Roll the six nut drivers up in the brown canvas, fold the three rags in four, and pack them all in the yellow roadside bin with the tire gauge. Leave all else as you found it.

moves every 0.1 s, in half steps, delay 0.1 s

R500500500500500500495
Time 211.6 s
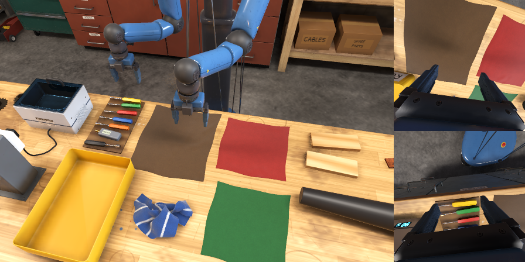C551 R416706488500600500599500484094e468671545 L488692413500600500599500484094e534654475

R495502485500510500500 L507494495496500502500
R487506460500526500490 L514486487492500501500
R482508444500536500500 L519482483489500500500
R481508441500538500495 L520480480489500500500
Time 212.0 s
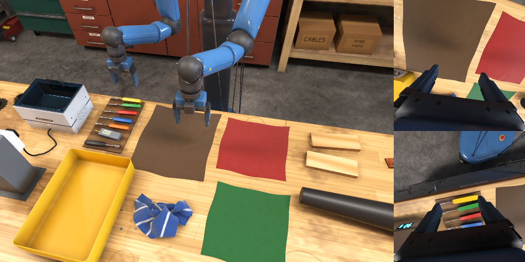C551 R414707481500600500595500468084e463671540 L491689410499600495599500484094e535655476

R481508441500538500500 L522480480490500502500
R481508441498538501495 L522480480488500503500
R483508442498536501500 L522480481487500501500
R481506443500538500495 L521478484487500501500
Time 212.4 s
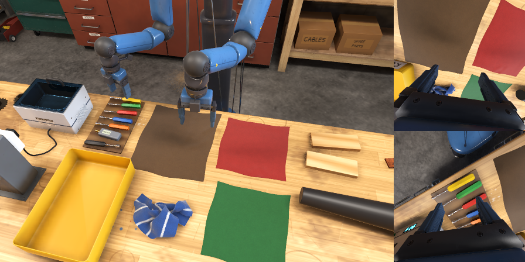C551 R410709468500600500582500443074e455671530 L495685406498599486599500484094e538656476

R481506443500538500500 L521478482489500500500
R481508441498538501496 L522480480489500500500
R481510443498538501500 L522480480487500501500
R481508443500538500495 L521480482488500503500
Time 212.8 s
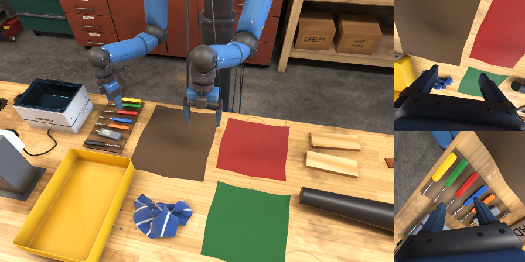C551 R405711455500600500562500421065e449670520 L500681402497597478599500484094e540657477

R481508443500536500500 L521480482490500502500
R481508443498536501495 L521478482489500500500
R481508443498538501500 L521478482487500501500
R481506441500538500495 L520478480487500501500
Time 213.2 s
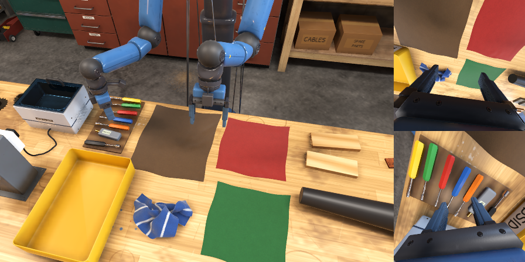C551 R401713442500600500537500407055e443666509 L505676397495595469599500484094e542658477

R481506443500538500500 L522480480487500501500
R481508443498538501495 L522480481490500502500
R483508442498536501500 L521480482490500502500
R483506442498536501495 L521478482487500501500
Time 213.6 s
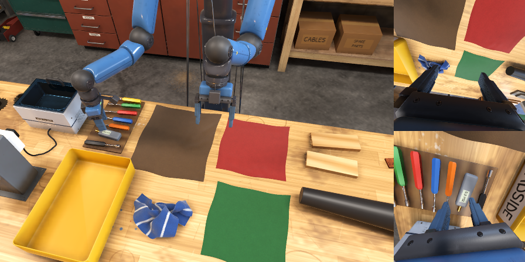C551 R397715429500600500509500400045e437660498 L509671393494592461599500484094e544659477

R481508443498538501500 L521480482487500501500
R481508443500538500500 L521478482488500503500
R486504458500528500500 L516484486492500501500
R494500481
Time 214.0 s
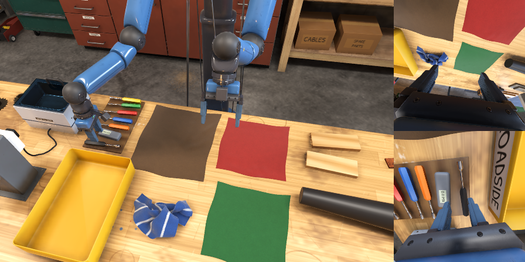C551 R393717418500600501483501402040e432652487 L513667389492588454599500484094e546659477

hold
hold
hold
hold
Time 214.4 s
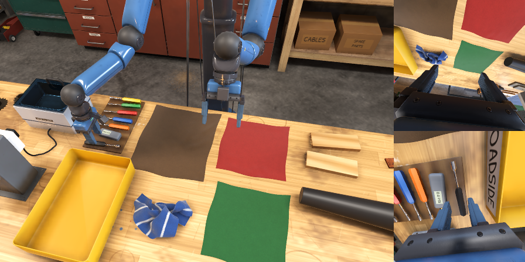C551 R393717417500600500482500402040e432652487 L513667389492588454599500484094e546659477

R522512495500500500493 L500498500
R544522490500500500486
R552526488
R547524488
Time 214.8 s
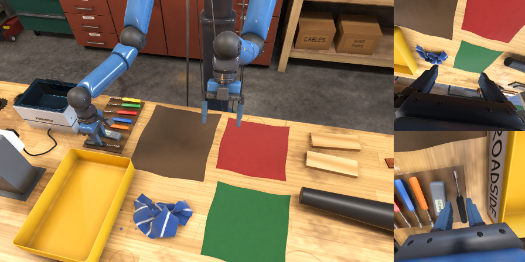C551 R400721415500600500482500402026e435654487 L513667389492588454599500484094e546659477

R530524493
R510522498
R500522500
R498520501
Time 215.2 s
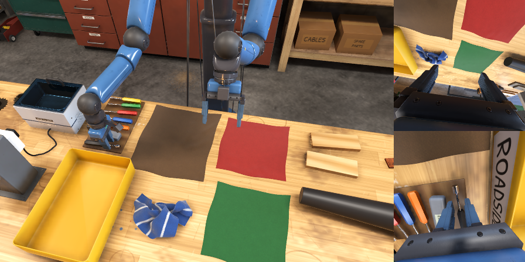C551 R404726414500600500482500402026e437653486 L513667389492588454599500484094e546659477

R498512501
hold
hold
R500498500500500500474
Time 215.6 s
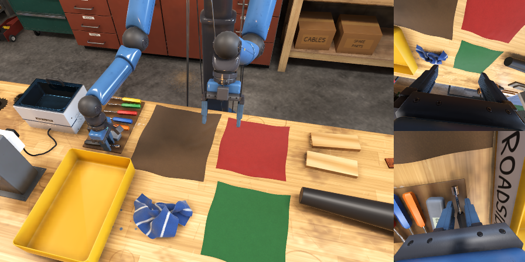C551 R404728414500600500482500402026e436653486 L513667389492588454599500484094e546659477

hold
hold
hold
L500500500
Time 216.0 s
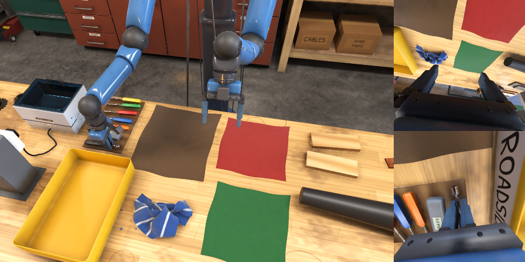C551 R404728414500600500482500402005e436653485 L513667389492588454599500484094e546659477

hold
hold
hold
R507474501
R514448503
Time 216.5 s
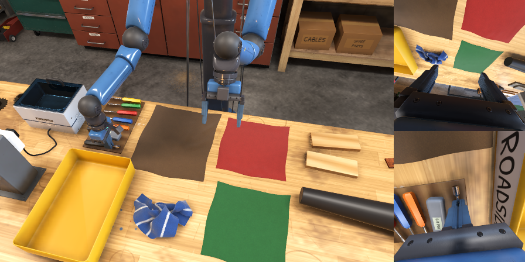C551 R404726414500600500482500402005e437654486 L513667389492588454599500484094e546659477

R517438504
R517442504
R510464502
R503490501
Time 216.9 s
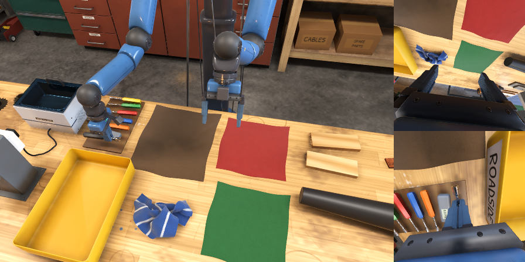C551 R407714415500600500482500402005e439656488 L513667389492588454599500484094e546659477

hold
hold
R510496502500486500500
R520494506500470500500
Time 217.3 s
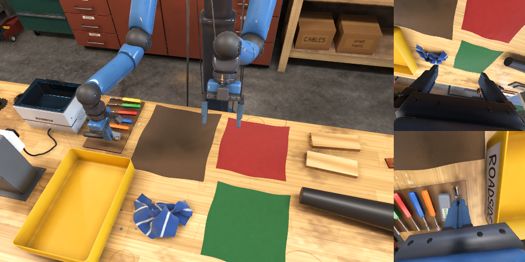C551 R408714415500600500486500401005e439656488 L513667389493588454599500484094e546659477

R524494509500466500500
R523492507500466500500
R523492507500464500500
R523494507500464500500
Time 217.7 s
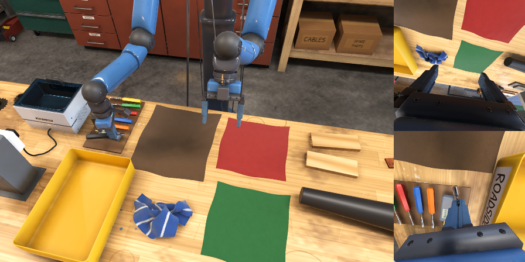C551 R413713416500600500513500401005e442658491 L513667389492588454599500484094e546659477

R523494507500466500500
R523494507500466500500
R523494507500466500500
R523494507500466500500
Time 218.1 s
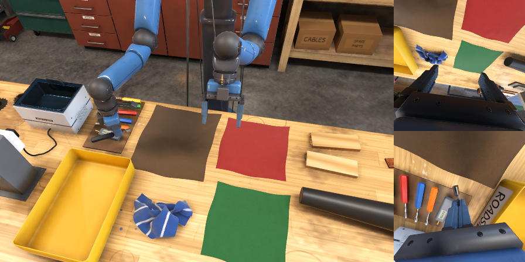C551 R418712418500600500538500408005e444660493 L513667389492588454599500484094e546659477

R523494507500466500500
R523494507500466500500
R523492507500466500500
R523492507500466500500
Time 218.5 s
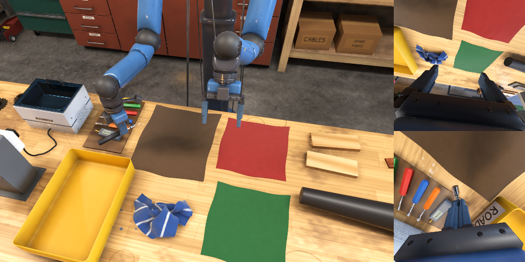C551 R423710419500600500561500421005e447661495 L513667389492588454599500484094e546659477

R523494507500464500500
R523494507502464499500
R523494507500466500500
R523494507500466500500
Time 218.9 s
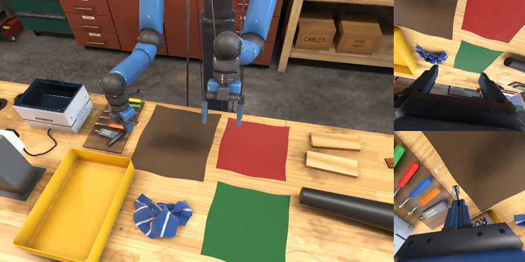C551 R428709421500600500580500440005e449662497 L513667389492588454599500484094e546659477

R523494507500466500500
R523494507500466500500
R523500503500464500500
R523506498500464500500
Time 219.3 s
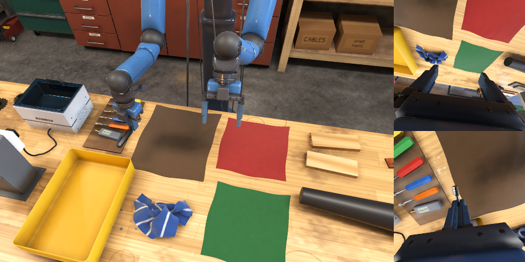C551 R433709422500600500593500464005e451663499 L513667389492588454599500484094e546659477

R523508497500464500500
R521508497500462500500
R523508498500462500500
R522508499500466500500
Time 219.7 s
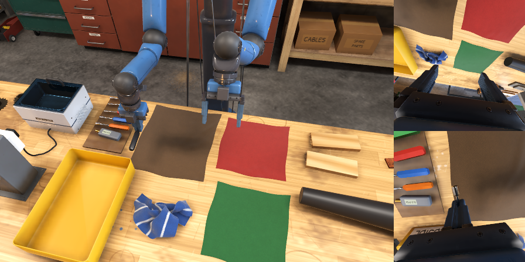C551 R438711421500600500600500492005e453664499 L513667389492588454599500484094e546659477

R513504499500478500500
hold
hold
hold
R511502500499484498500
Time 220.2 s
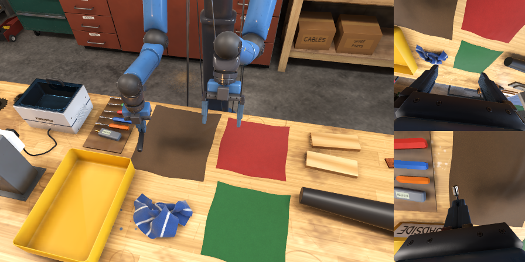C551 R440711421500600500600500502005e453664499 L513667389492588454599500484094e546659477

R519506498499468498500
R523508498500462500500
R523508498500462500500
R523508498500462500500
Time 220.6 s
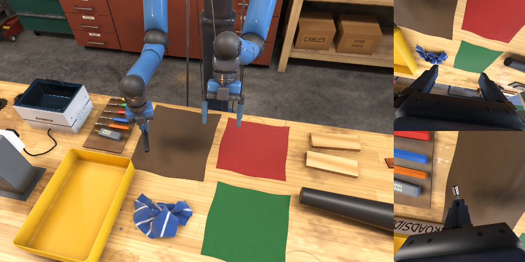C551 R444713420500600500597500524005e454664499 L513667389492588454599500484094e546659477

R523508498500462500500
R523508497500464500500
R523508497500464500500
R523508498498462501500
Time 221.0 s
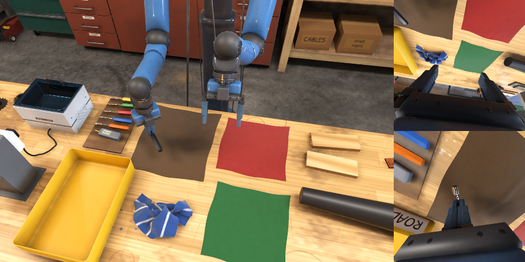C551 R449715420500600500586500551005e456664499 L513667389492588454599500484094e546659477

R523508498498462501500
R523508498500462500500
R523508497500462500500
R521508497499464498500
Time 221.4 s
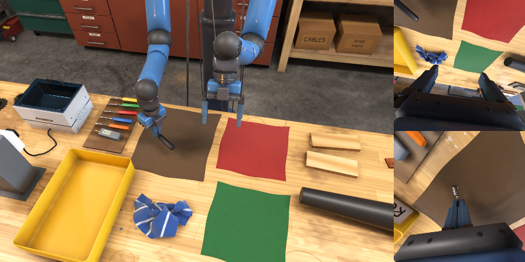C551 R454717419500600500568500574005e458664499 L513667389492588454599500484094e546659477

R523508497499464498500
R523508498500462500500
R523508498500462500500
R523508498500464500500
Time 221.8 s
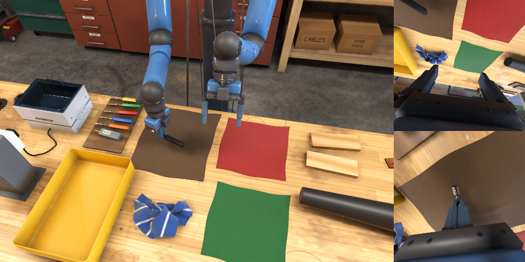C551 R459719419500600500544500590005e459664499 L513667389492588454599500484094e546659477

R521508497500466500500
R513514499500478500500
R504522500
R500526500
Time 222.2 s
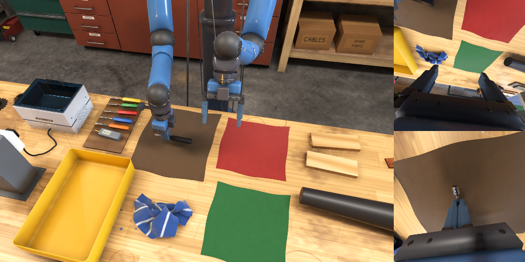C551 R463722418500600500525500597005e460664498 L513667389492588454599500484094e546659477

R500526500
R500524500
R501522502
R501514502
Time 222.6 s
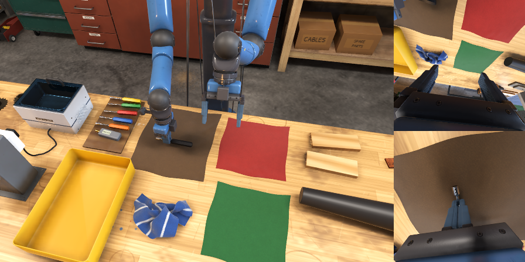C551 R463728418500600500525500597005e460663498 L513667389492588454599500484094e546659477

R500504500
hold
hold
R500498500500500500511
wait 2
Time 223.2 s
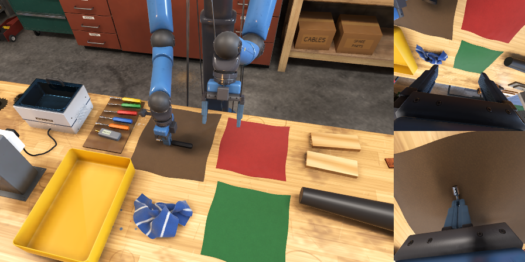C551 R462729418500600500525500597005e460663498 L513667389492588454599500484094e546659477

hold
hold
hold
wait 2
R500466500
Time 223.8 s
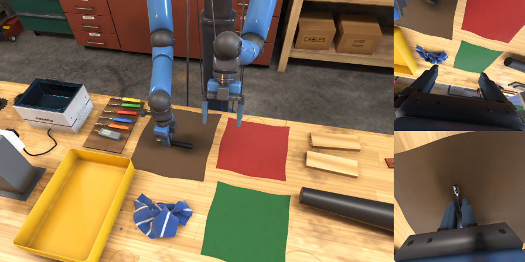C551 R463729418500600500525500597016e460663498 L513667389492588454599500484094e546659477

R495434502
R468434512
R436452524
R415474531
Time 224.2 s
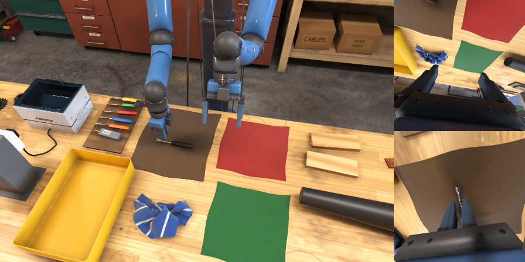C551 R456716420500600500525500597016e458665500 L513667389492588454599500484094e546659477

R405492533500498500500
R403500534
R403500532500498500500
R403500532
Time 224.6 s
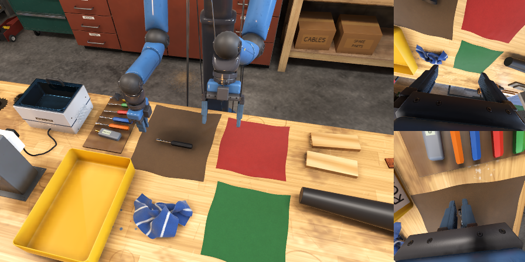C551 R435715428501600499524501597016e452666506 L513667389492588454599500484094e546659477

R403500534503498501500
R405500533
R405500533501498502500
R403500534
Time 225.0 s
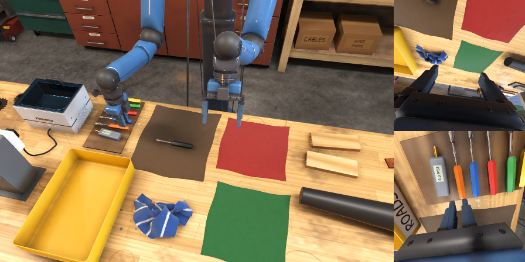C551 R414715435500600500522500597016e446666507 L513667389492588454599500484094e546659477

R407500532500498500500
R433508521
R459514511
R470518507
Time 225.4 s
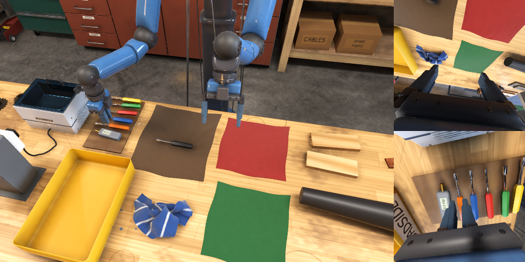C551 R398717440501600500521500598016e441665507 L513667389492588454599500484094e546659477

R475518507
R485510505
hold
hold
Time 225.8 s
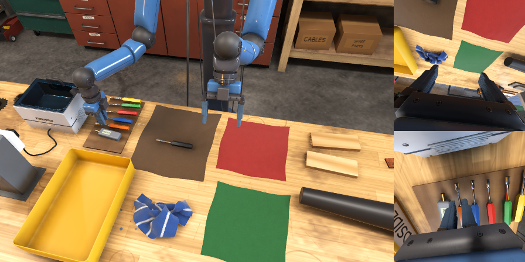C551 R395720441501600500521500598016e440665507 L513667389492588454599500484094e546659477

hold
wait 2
R502500499
hold
hold
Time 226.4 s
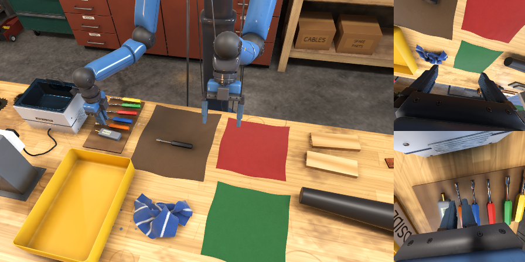C551 R395720441500600500521500598016e440665507 L513667389492588454599500484094e546659477

hold
R500508500
R500520500
R500524500
R500524500
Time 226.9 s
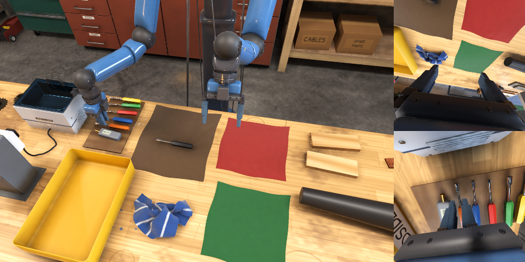C551 R395723441501600500521500598016e440665507 L513667389492588454599500484094e546659477

R500524500
R500522500
R500514500
hold
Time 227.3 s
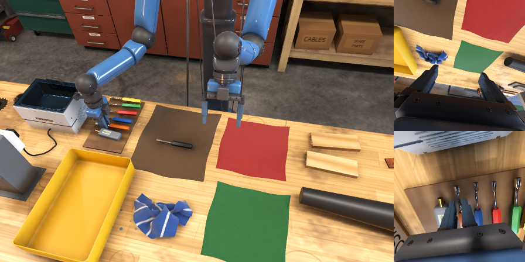C551 R395728441501600500522500598016e440665507 L513667389492588454599500484094e546659477

hold
R500498500500500500484
hold
hold
hold
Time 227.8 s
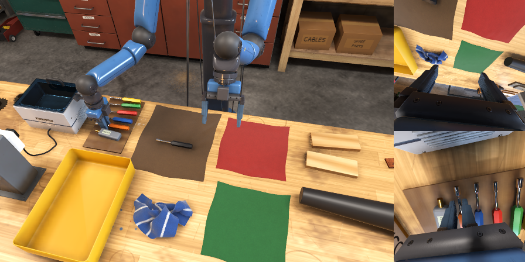C551 R395728441501600500521500598006e440665507 L513667389492588454599500484094e546659477

hold
hold
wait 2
R504468500
R512438497
